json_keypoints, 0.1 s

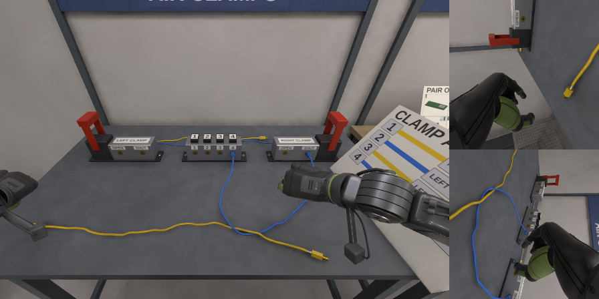R 459 -188 137, 68 -21 -70, 28 96 -1, 20, tips 15 22 124, 15 71 125, 6 44 74, -10 40 66, -22 39 59. L 418 541 128, 8 76 -64, -100 9 -1, 20, tips 15 -22 124, 15 -71 125, 7 -43 74, -10 -40 66, -22 -39 59. Base. Head 0 37. Camera 107 0 532, 80 0 -61, 0 -100 0
{"right": {"points": [377.1, -162.5, 221.2, 453.3, -206.9, 137.4, 464.6, -168.7, 136.9], "thumb": [14.6, 22.5, 124.0], "index": [15.2, 70.8, 125.1], "middle": [6.4, 43.9, 74.4], "ring": [-9.7, 39.7, 66.2], "little": [-21.6, 39.4, 59.1]}, "left": {"points": [408.4, 449.6, 205.4, 397.8, 543.0, 128.2, 437.5, 539.3, 128.5], "thumb": [14.9, -22.4, 124.3], "index": [14.9, -71.3, 125.0], "middle": [6.7, -43.2, 74.2], "ring": [-9.7, -39.9, 65.8], "little": [-21.5, -39.3, 59.2]}, "base": [0.0, 0.0, 0.000], "head": [-0.001, 0.651]}

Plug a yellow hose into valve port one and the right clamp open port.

{"right": {"points": [388.4, -153.3, 215.6, 457.2, -210.0, 132.9, 474.5, -173.9, 132.2], "thumb": [14.3, 22.1, 123.8], "index": [15.1, 70.9, 125.1], "middle": [6.4, 43.4, 74.0], "ring": [-9.7, 39.7, 66.3], "little": [-21.4, 39.4, 59.2]}, "left": {"points": [408.6, 450.3, 197.3, 397.3, 543.5, 120.0, 436.8, 540.1, 120.3], "thumb": [14.7, -22.3, 124.3], "index": [14.8, -71.2, 125.0], "middle": [6.6, -43.2, 73.7], "ring": [-9.8, -39.8, 65.8], "little": [-21.4, -39.3, 59.3]}}
